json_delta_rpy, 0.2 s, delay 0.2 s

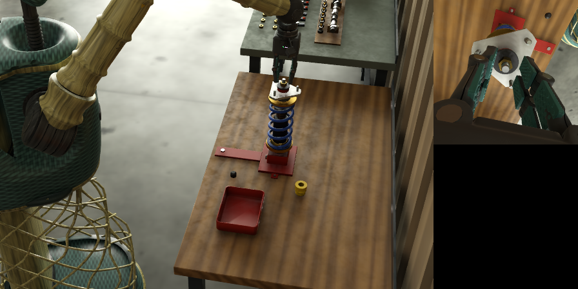R 794 2 357, -1 -1 -100, -93 37 0, 34. Base. Camera 280 -1698 1490, 13 77 -63, 98 -17 0

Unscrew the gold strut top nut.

{"arm": {"position": {"x": -0.1, "y": 0.0, "z": -0.8}}}
